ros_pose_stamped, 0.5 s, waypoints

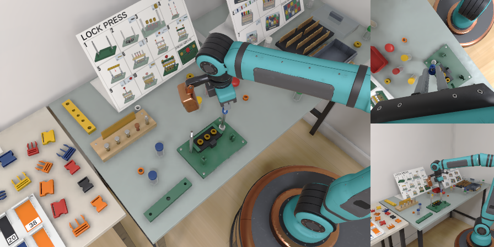R 471 -36 164, -16 -15 -98, -68 74 0, 18. Camera 304 525 949, 26 -47 -84, -88 -48 0
pose: {position: {x: 0.4708, y: -0.0357, z: 0.1636}, orientation: {x: 0.361, y: -0.926, z: 0.041, w: 0.102}}
gripper: {position: 0.0177}

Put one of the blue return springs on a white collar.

pose: {position: {x: 0.4711, y: -0.0354, z: 0.1056}, orientation: {x: 0.361, y: -0.927, z: 0.036, w: 0.097}}
gripper: {position: 0.0000}
